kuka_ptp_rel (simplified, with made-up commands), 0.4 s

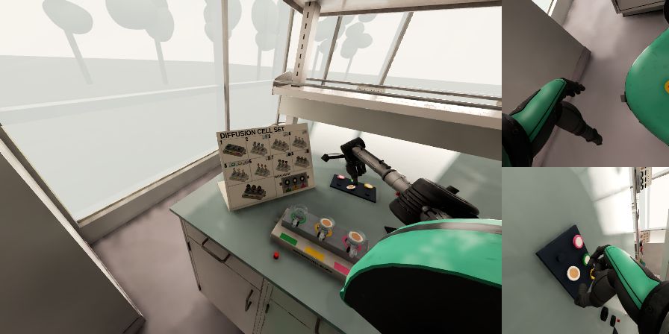R joints 42 69 -25 48 34 -72 20, 371 -789 895, -47 -15 -87, 55 -82 -15, 25, tips 17 19 106, 16 75 107, 6 43 75, -10 40 66, -22 39 60. L joints -24 9 0 59 3 0 -4, 131 312 419, -13 16 -98, -99 7 14, 96, tips 15 12 123, 21 -106 124, 4 -106 125, -13 -107 122, -28 -104 102. Torso joints 269. Base. Head -32 28. Camera 121 -48 1344, 70 -47 -54, -53 -85 5

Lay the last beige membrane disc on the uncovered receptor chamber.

R: PTP_REL {A1 -0.43, A2 -1.98, A3 -0.40, A4 -2.62, A5 -0.98, A6 2.64, A7 0.56}
